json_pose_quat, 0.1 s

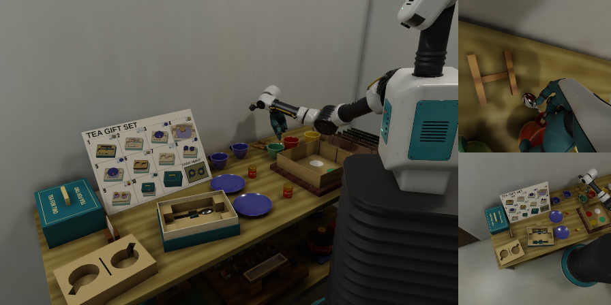R 419 -556 54, -37 44 -82, 9 -86 -51, 40, tips 15 9 116, 15 85 118, 6 44 75, -9 40 66, -22 39 60. Base. Camera 289 892 673, 23 -87 -43, -97 -25 -3
{"arm": {"position": [0.419, -0.556, 0.054], "rotation": [0.250, -0.949, -0.092, 0.169], "gripper": 0.040, "thumb": [0.015, 0.009, 0.116], "index": [0.015, 0.085, 0.118], "middle": [0.006, 0.044, 0.075], "ring": [-0.009, 0.040, 0.066], "little": [-0.022, 0.039, 0.060]}, "base": [0.000, 0.000, 0.000]}

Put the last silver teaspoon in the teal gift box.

{"arm": {"position": [0.418, -0.552, 0.049], "rotation": [0.195, -0.948, -0.104, 0.227], "gripper": 0.041, "thumb": [0.015, 0.008, 0.117], "ring": [-0.009, 0.040, 0.067]}}
